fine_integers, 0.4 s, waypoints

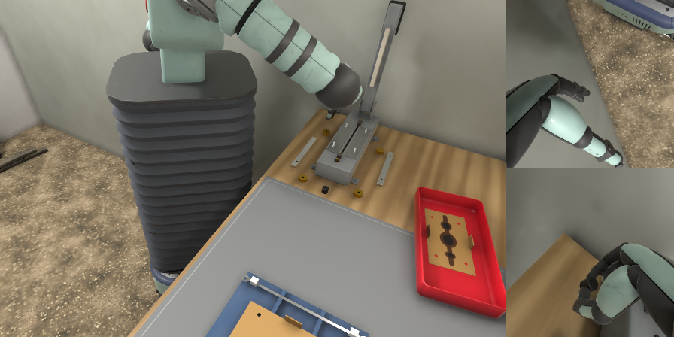R 446 9 787, -8 7 -99, 68 73 -1, 6, tips 15 25 90, 15 50 92, 5 39 52. L -102 383 500, -68 30 -67, -70 0 71, 81, tips 13 10 103, 18 -89 104, 3 -89 105. Base. Camera -2 -906 1366, 15 75 -64, 98 -17 3
44585,852,78678,-11173,-28250,-528,635,1456,2541,9033,1496,5017,9216,534,3856,5206,-10225,38323,49990,17150,-19432,-10523,8060,1272,1028,10333,1780,-8899,10427,344,-8949,10526,0,0,0

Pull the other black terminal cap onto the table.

44678,765,75850,-10175,-28619,-529,0,1504,2840,8886,1545,4612,8951,536,3854,5215,-10225,38336,49985,17157,-19435,-10524,8060,1268,1027,10333,1784,-8897,10428,344,-8946,10526,15,2,2
